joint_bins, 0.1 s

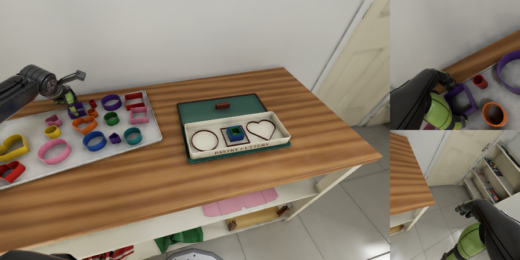R joints 79 104 -47 121 -98 91 -134, 329 -482 271, 1 0 -100, 87 -49 1, 96, tips 15 -12 123, 21 106 124, 4 106 125, -13 107 122, -28 104 102. L joints 67 67 -70 67 57 -57 46, 556 583 31, 0 0 -100, -78 -62 0, 53, tips 15 -13 124, 23 -80 125, 6 -81 125, -10 -40 64, -21 -39 57. Torso joints 348. Base. Head 10 48. Camera 98 14 515, 66 11 -75, 17 -98 0

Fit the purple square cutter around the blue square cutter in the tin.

128 128 128 128 128 128 128 255 128 128 128 128 128 128 128 128 128 128 128 128 128 128 128 130 129 129 129 128 125 127 101 127 127 128 128 130 128 128 130 128 128 128 127 128 128 128 128 128 128 128 128 128
